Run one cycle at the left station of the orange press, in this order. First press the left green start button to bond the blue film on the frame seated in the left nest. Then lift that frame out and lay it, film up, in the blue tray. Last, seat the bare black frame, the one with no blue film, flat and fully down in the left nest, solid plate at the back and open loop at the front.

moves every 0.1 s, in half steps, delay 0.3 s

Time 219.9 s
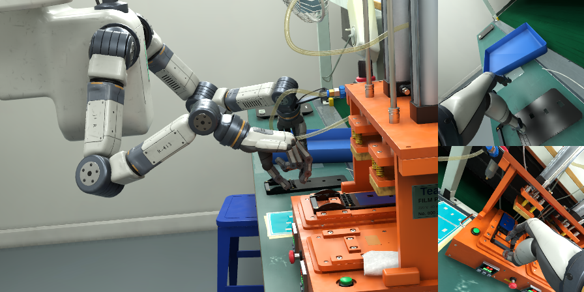C514 R523610600534594500594466499020t515529625i524564626m506564626r490540566l478539559e425602610 L541634738511599496488497401096t515512623i524394624m506393626r490460566l478461559e476594748

L458446577504524489500
L455446573506524490500e428448592
L455444573509524494500e428430590
L454446571511526494500
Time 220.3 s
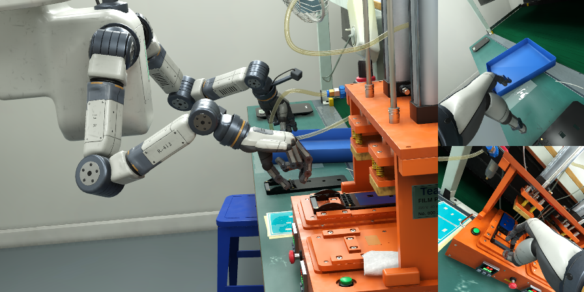C514 R523610600534594500594466499020t515529625i524564626m506564626r490540566l478539559e425602610 L533623756519598494470500405096t515512623i524394624m506393626r490460566l478461559e462592769

L463456557511522495500
L471464545512520499500
L476470540512518499500e456430532
L477472536514520499500e447468512
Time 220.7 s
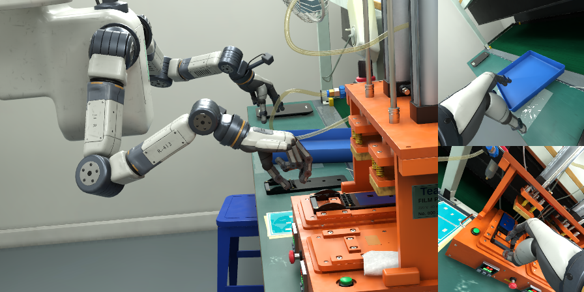C514 R523610600534594500594466499020t515529625i524564626m506564626r490540566l478539559e425602610 L523612771524597496453508412096t515512623i524394624m506393626r490460566l478461559e445577788

L477474534515520501500e436508496
L472472541516522500500e426526481
L465472547516524500500
L458470550518526500500
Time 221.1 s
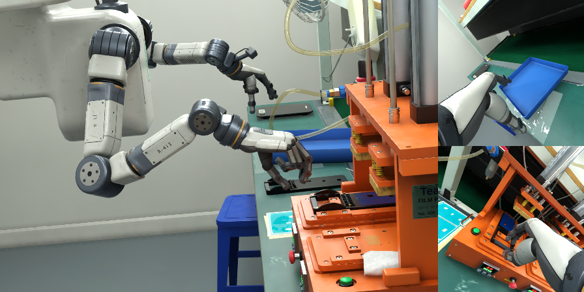C514 R523610600534594500594466499020t515529625i524564626m506564626r490540566l478539559e425602610 L518605780524597502440517422096t515512623i524394624m506393626r490460566l478461559e434564796

L452468552520528498500
L451470548518526498500e415524451
L454474543518524498500e431532446
L464480532514518497500e453524455
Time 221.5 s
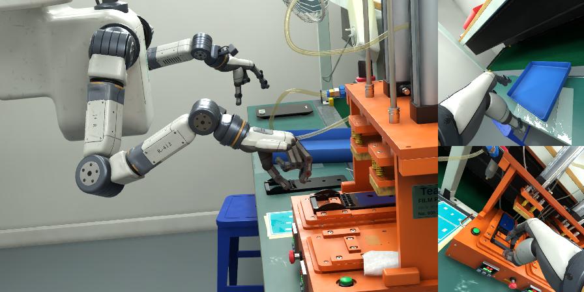C514 R523610600534594500594466499020t515529625i524564626m506564626r490540566l478539559e425602610 L510599790526596509427526437096t515512623i524394624m506393626r490460566l478461559e417569790

L474486522510512498500e471512470
L485492514e482508483
L495498505502502500500
hold
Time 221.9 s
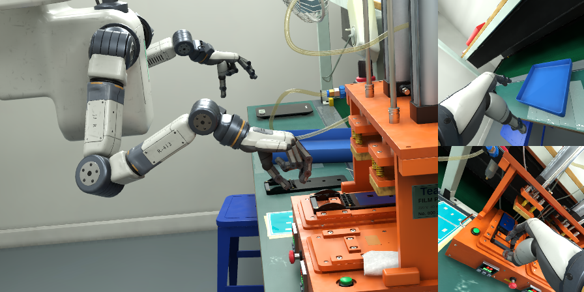C514 R523610600534594500594466499020t515529625i524564626m506564626r490540566l478539559e425602610 L501594798530594516419534452096t515512623i524394624m506393626r490460566l478461559e402574780

hold
hold
R512504499500500508500
R524510497500500516500
R532512495500500520500
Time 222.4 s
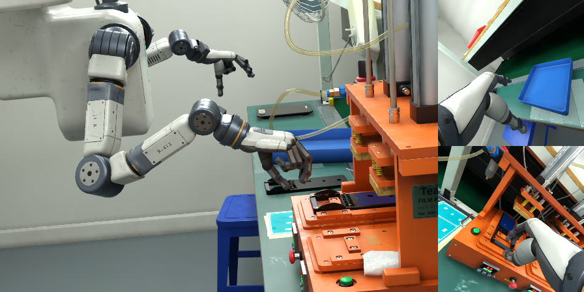C514 R523610600534594500594466499020t515529625i524564626m506564626r490540566l478539559e425602610 L500593799530594517418535455096t515512623i524394624m506393626r490460566l478461559e400575778

R534514495501500522500
R532516495501500522500
R526518496498500519500
R516516499499500515500
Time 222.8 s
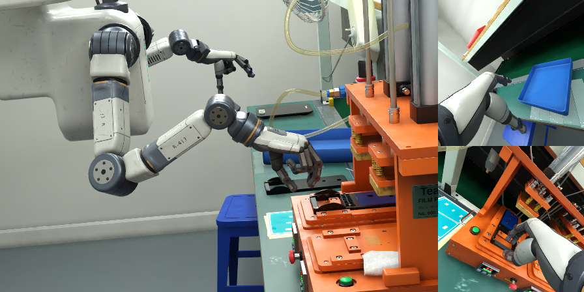C514 R528612599523597500597477498020t515529625i524564626m506564626r490540566l478539559e433601606 L500593799530594517418535455096t515512623i524394624m506393626r490460566l478461559e400575778

R510512500500500508500
R504506499501500504500
hold
hold
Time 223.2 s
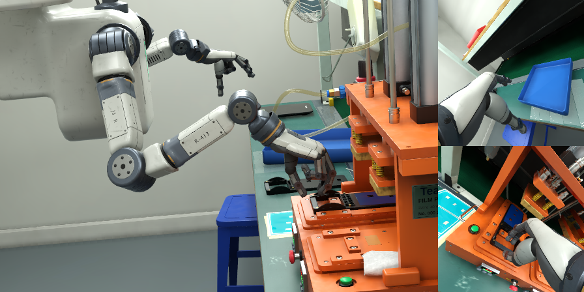C514 R532616598510600500600490498020t515529625i524564626m506564626r490540566l478539559e443599603 L500593799530594517418535455096t515512623i524394624m506393626r490460566l478461559e400575778

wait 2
R502502502
R502506502498500502500
R502510502
R502512500498500502500
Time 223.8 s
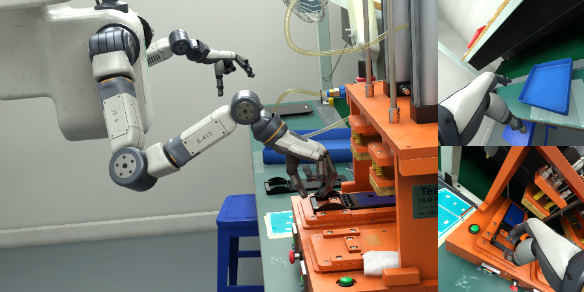C514 R532616598509600500600491498020t515529625i524564626m506564626r490540566l478539559e444598603 L500593799530594517418535455096t515512623i524394624m506393626r490460566l478461559e400575778

R502512500499500504500
R502510500499500504500
R502510502
R500510502
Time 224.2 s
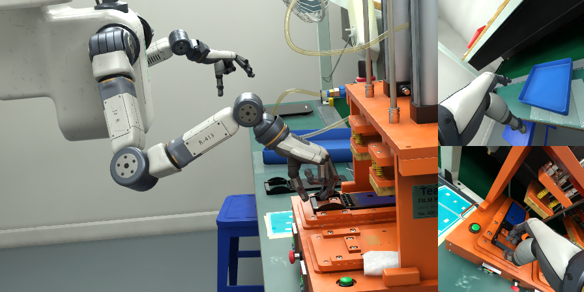C514 R533618598507600499600493498020t515529625i524564626m506564626r490540566l478539559e444598603 L500593799530594517418535455096t515512623i524394624m506393626r490460566l478461559e400575778

R500512500
R500512498
R500512500
R500500500
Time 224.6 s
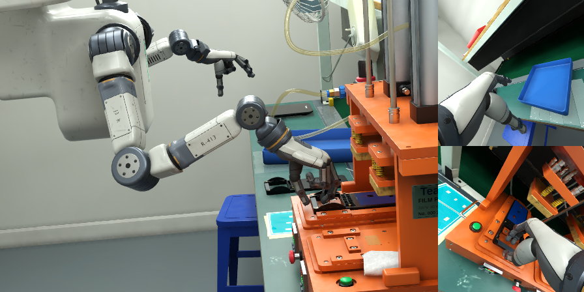C514 R533620599505600499600495498020t515529625i524564626m506564626r490540566l478539559e445598603 L500593799530594517418535455096t515512623i524394624m506393626r490460566l478461559e400575778

hold
hold
hold
hold
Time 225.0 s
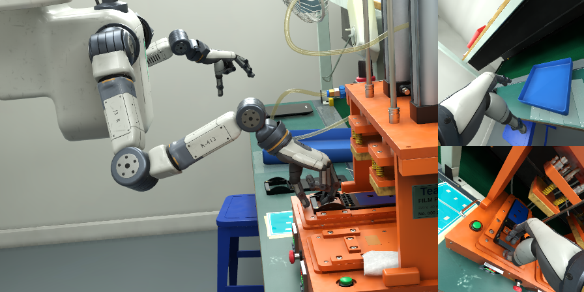C514 R533621598505600499600495498020t515529625i524564626m506564626r490540566l478539559e445599603 L500593799530594517418535455096t515512623i524394624m506393626r490460566l478461559e400575778

hold
Rt500505500i500495500m500496500
Rt500506500i500494500m500494500
Rt500506500i500494500m500494500
Rt500506500i500494500m500494500
Rt500501499m500499499
Rt500509497i499496498m500496498r500500499
